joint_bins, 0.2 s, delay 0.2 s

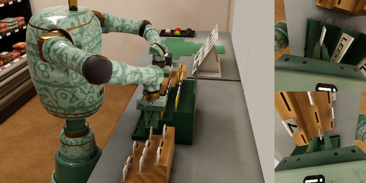R joints 95 44 -111 110 -121 84 -47, 419 -203 129, 0 0 -100, -100 0 0, 24. L joints 77 46 -91 116 -138 100 -50, 390 188 124, 0 0 -100, 100 0 0, 4. Torso joints 415. Base. Camera 610 -1361 778, -19 90 -39, 98 20 -1

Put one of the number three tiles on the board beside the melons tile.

124 127 127 126 126 125 129 55 126 128 127 127 127 126 128 0 128 128 128 128
